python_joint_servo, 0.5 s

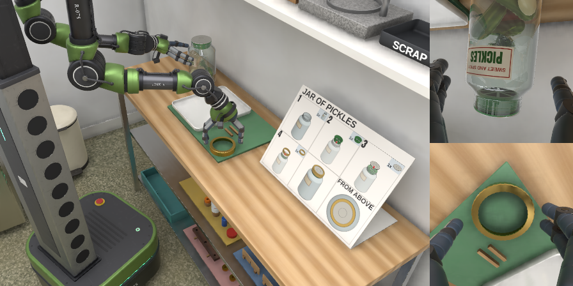R joints 43 -13 96 -11 -45 -162, 334 -475 53, 0 0 -100, -57 82 0, 101, tips 0 -59 146, 12 58 147, -12 58 147. L joints -32 4 72 -78 -31 -18, 608 -68 147, 68 -61 -41, 67 74 0, 126, tips 0 75 146, 12 -74 147, -12 -74 147. Torso joints 767. Base. Camera -541 -1151 934, 60 49 -63, 63 -78 -1
right.servo_j([0.744, -0.222, 1.674, -0.196, -0.778, -2.836])
right.gripper.move(0.101)
right.move_thumb(0.000, -0.059, 0.146)
right.move_index(0.012, 0.058, 0.147)
right.move_middle(-0.012, 0.058, 0.147)
left.servo_j([-0.556, 0.068, 1.259, -1.365, -0.547, -0.322])
left.gripper.move(0.126)
left.move_thumb(0.000, 0.075, 0.146)
left.move_index(0.012, -0.074, 0.147)
left.move_middle(-0.012, -0.074, 0.147)
torso.move(0.767)
base.move(0.000, 0.000, 0.000)

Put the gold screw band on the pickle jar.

right.servo_j([0.739, -0.206, 1.586, -0.217, -0.708, -2.807])
right.move_thumb(0.000, -0.060, 0.145)
right.move_index(0.012, 0.059, 0.147)
right.move_middle(-0.012, 0.058, 0.146)
left.move_thumb(0.000, 0.075, 0.145)
left.move_middle(-0.012, -0.074, 0.146)
